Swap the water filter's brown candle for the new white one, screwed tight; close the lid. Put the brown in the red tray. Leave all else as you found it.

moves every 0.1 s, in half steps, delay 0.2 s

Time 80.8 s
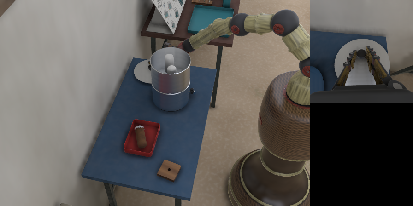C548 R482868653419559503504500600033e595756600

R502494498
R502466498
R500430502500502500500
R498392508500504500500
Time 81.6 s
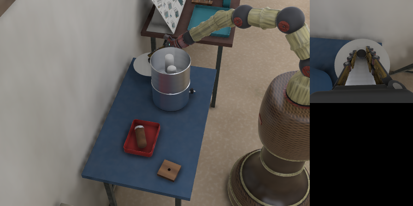C548 R482844655420559506508500600033e597736598

R500364502502506502500
R504364496500506502500
R508364490
R512366478500504500500
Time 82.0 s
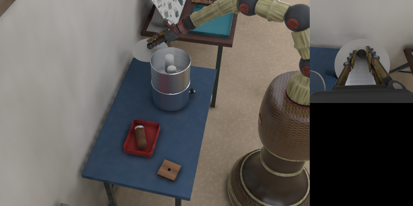C548 R482821656420559510512500599033e602717593

R516370464
R525382444500498500500
R535398426500494500500
R543428406500490502500
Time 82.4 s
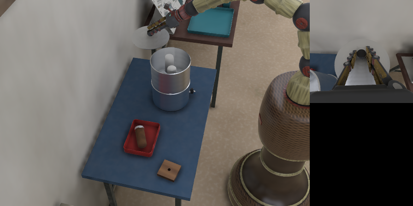C548 R485796651420559512515500599033e609697585

R549454390500486502500
R551480382500484500500
R553490381500484500500
R555502379500482500500
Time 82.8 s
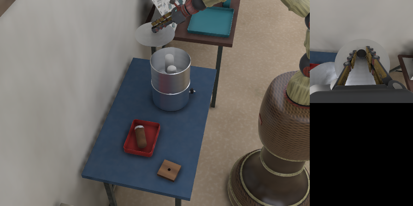C548 R493784632419559507508500600033e620686572

R557506381500482500500
R555514393500484500500
R549520406498488500500
R537522430498490500500
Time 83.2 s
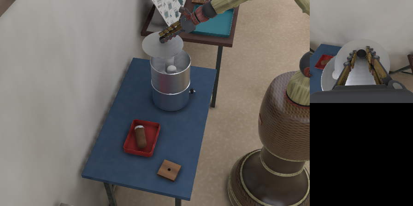C548 R506785607419559498496499600033e630681561

R526518454
R514512476500496500500
hold
hold
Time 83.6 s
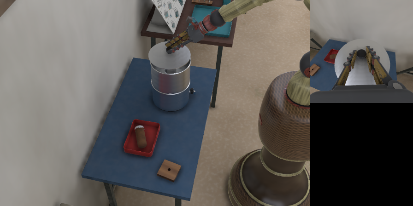C548 R511789596419559494492500600033e634681557

hold
hold
hold
R504498500
hold
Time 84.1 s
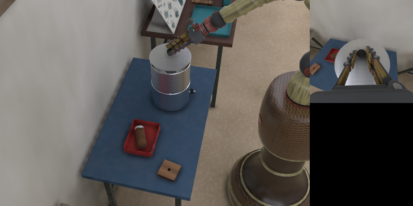C548 R511789596419559493492500600033e634681557

R502498500
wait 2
R504516500
R504532502
R504538502
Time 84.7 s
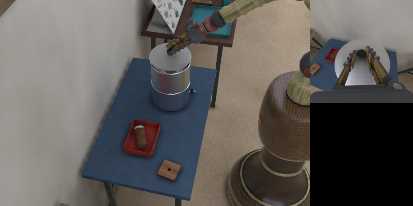C548 R511790596419559493492500600033e633682557

R504526500
R504514498
hold
hold
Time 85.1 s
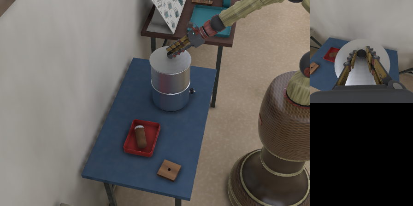C548 R511795597419559493492500600033e632685559

R502504500500500500519
hold
hold
hold
hold
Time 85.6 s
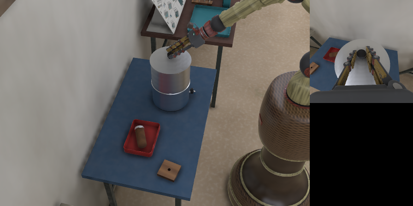C548 R511795597419559493492500600038e632685559

hold
hold
hold
R510490500500500500509
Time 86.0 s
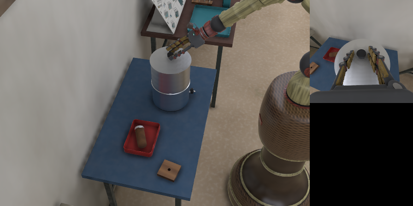C548 R511795597419559493492500600051e632685559

R526468500
R542438502500500500523
R556418503
R558412505500500498534
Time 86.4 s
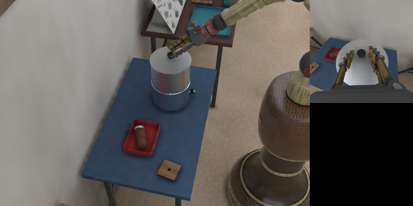C548 R516789597419558493492500600052e636681557

R554418503
R544434502500498500528
R532454502
R520472502
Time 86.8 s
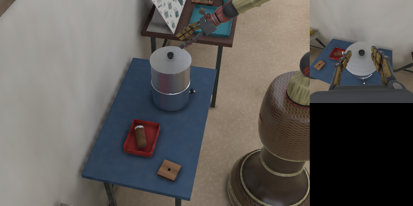C548 R526773598419559494492500600079e648671550

hold
hold
R502500500
hold
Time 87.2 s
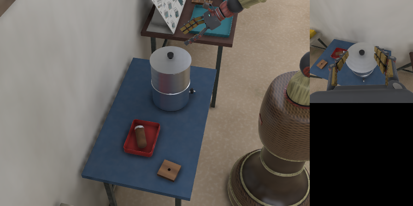C548 R528770598419559493491500600090e650670549

hold
hold
hold
hold
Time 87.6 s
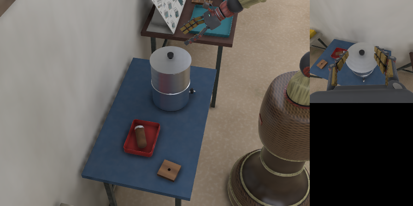C548 R529769598419559493491500600090e650670549

hold
hold
hold
hold
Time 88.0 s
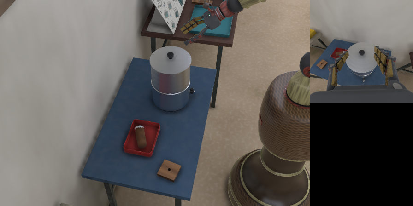C548 R528769598419559493491500600090e650670549

done
